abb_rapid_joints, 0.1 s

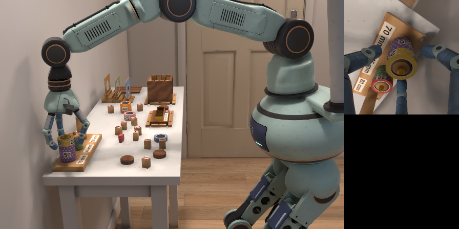R joints -8 58 49 -1 64 18, 654 93 80, 1 0 -100, 99 -17 1, 66, tips 0 -41 146, 35 21 146, -36 21 146. Torso joints 265. Camera 489 1165 501, -12 -94 -32, -99 14 -2
MoveAbsJ [-7.8,58.0,48.8,-1.3,64.5,18.0], vmax, fine, tool0;
g_MoveTo 66.2;
Set_thumb [0.0,-41.2,146.1];
Set_index [35.3,20.6,146.4];
Set_middle [-35.6,20.8,146.5];
Set_torso [264.9];

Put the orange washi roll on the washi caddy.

MoveAbsJ [-7.8,57.1,48.9,-1.3,65.3,17.9], vmax, fine, tool0;
g_MoveTo 66.5;
Set_thumb [0.0,-41.0,146.1];
Set_index [35.5,20.9,146.4];
Set_middle [-35.8,21.0,146.5];
